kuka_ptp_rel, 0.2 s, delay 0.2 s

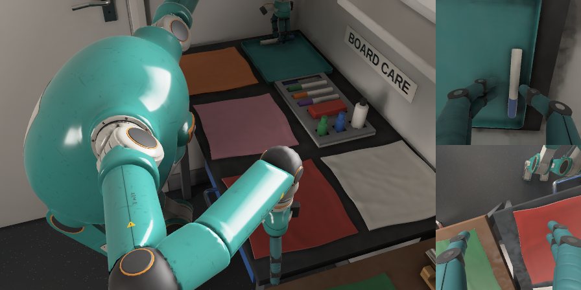R joints 88 102 -49 135 104 -86 -40, 370 -300 870, -1 0 -100, -13 99 0, 126, tips 0 -75 146, 12 74 147, -12 74 147. L joints 71 111 -62 74 -67 77 96, 423 646 834, 0 -1 -100, -37 93 0, 35, tips 0 27 146, 12 -25 147, -12 -25 147. Torso joints 354. Base. Camera 306 -811 1622, -6 73 -68, 100 7 -1

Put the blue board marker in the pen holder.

L: PTP_REL {A1 -0.26, A2 -0.14, A3 -0.15, A4 0.19, A5 0.03, A6 -0.50, A7 0.13}
L: GRIP(34.9)
